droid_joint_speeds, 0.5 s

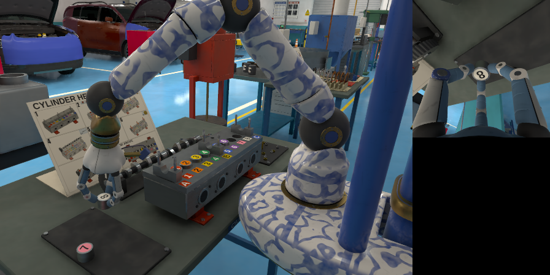R joints -32 35 13 96 -20 44 -59, 466 325 101, 17 0 -99, -43 90 -8, 30, tips 0 -23 146, 20 11 146, -20 11 146. Torso joints 511. Base. Camera -86 712 507, 52 -77 -37, -82 -57 2

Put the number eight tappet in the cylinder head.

[0.15, -0.45, -0.05, 0.11, 0.23, 0.37, 0.21, 0.90, 0.000, 0.006, -0.003, -0.010, -0.004, -0.006, 0.009, -0.005, -0.004, 0.000, 0.000, 0.000, 0.000]
